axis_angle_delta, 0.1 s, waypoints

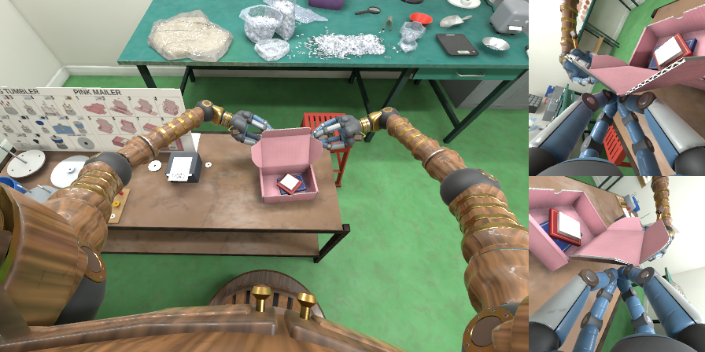R 732 -103 140, -25 92 -30, 92 32 21, 0, tips 0 -9 180, 13 0 180, 1 11 180, -12 1 181. L 717 65 141, -10 -95 -30, -96 16 -21, 2, tips 0 11 180, 11 0 181, -1 -10 180, -12 1 180. Base. Camera 106 10 856, 51 7 -86, 14 -99 0

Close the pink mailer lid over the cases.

right position: 0.1 -0.3 0.0; gripper: 0.0; thumb: 0.0 0.5 -0.3; index: -0.8 0.0 -0.4; middle: 0.1 -0.8 -0.4; ring: 0.9 0.0 -0.5
left position: -0.1 0.4 -0.2; rotation: -0.81 -0.15 0.57 0.6; gripper: 0.0; thumb: 0.0 -0.6 -0.3; index: -0.8 0.1 -0.5; middle: -0.1 0.8 -0.4; ring: 0.8 0.1 -0.5
base: 0.0 0.0 0.0
